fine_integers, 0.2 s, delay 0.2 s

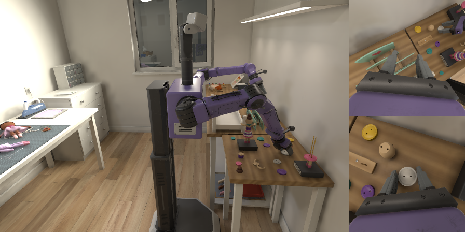R 623 49 799, 51 32 -80, 53 -85 0, 50. L 558 424 1045, 45 -36 -82, -63 -78 0, 50. Base. Camera 134 -1096 1482, -14 92 -37, 99 13 -5
62322,4932,79886,-27156,-7749,-9021,5047,55800,42391,104476,26539,-9397,8421,5018,0,0,0

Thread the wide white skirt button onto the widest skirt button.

62479,2933,83455,-27504,-7090,-9232,4048,55806,42397,104468,26540,-9397,8421,5018,3,0,2
